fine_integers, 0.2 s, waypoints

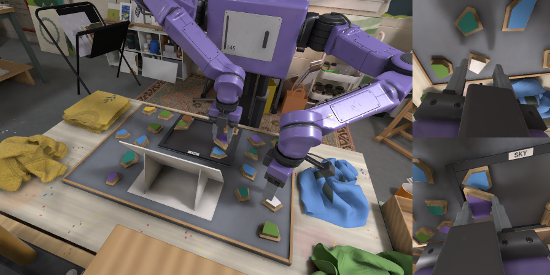R 410 20 78, 0 0 -100, 5 -100 0, 38. L 547 214 76, -1 -1 -100, -96 26 0, 49. Base. Camera 930 149 552, -70 -25 -67, -37 93 4
40966,2018,7789,31369,858,-41,3805,54741,21416,7553,18986,-24902,75,4885,0,0,0

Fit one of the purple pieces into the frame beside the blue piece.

40449,3122,6909,31448,879,-35,3623,55458,22533,6253,18141,-25603,-20,4885,-8,0,-2
